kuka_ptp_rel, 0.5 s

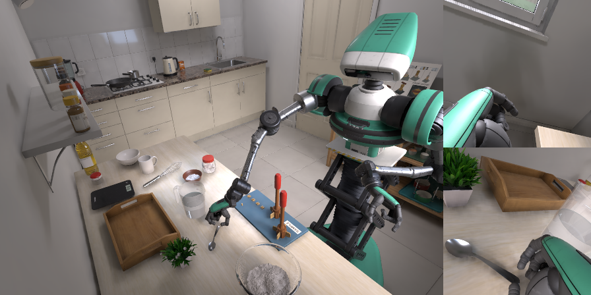R joints 80 20 -118 46 56 -46 110, 679 -245 15, 16 14 -98, 65 -76 -1, 11, tips 18 28 107, 18 65 108, 6 43 74, -10 40 66, -22 39 60. L joints -30 14 -33 138 -72 -96 147, 296 240 141, 79 22 -57, 27 -96 -1, 38, tips 15 -10 124, 15 -83 125, 6 -43 74, -10 -40 66, -21 -39 60. Torso joints 293. Base. Camera 1086 430 855, -49 -72 -49, -79 60 -8

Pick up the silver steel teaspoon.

R: PTP_REL {A1 -0.92, A2 -0.81, A3 0.27, A4 -1.88, A5 0.20, A6 0.66, A7 -0.65}
R: GRIP(11.4)
L: PTP_REL {A1 0.03, A2 -0.01, A3 0.06, A4 -0.02, A5 0.07, A6 0.02, A7 -0.03}
L: GRIP(37.7)
